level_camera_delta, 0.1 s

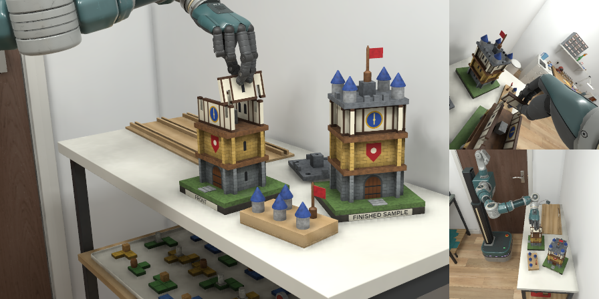R 20 209 1153, 11 97 -20, 57 -23 -79, 2, tips 15 36 125, 24 54 126, 6 53 126, -10 42 56, -22 42 51. Base. Camera 438, -1 28 96, 100 4 0

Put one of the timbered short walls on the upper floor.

R500506499500500500498t501512497i499494498m500493497r500499501l500500500 B500500500
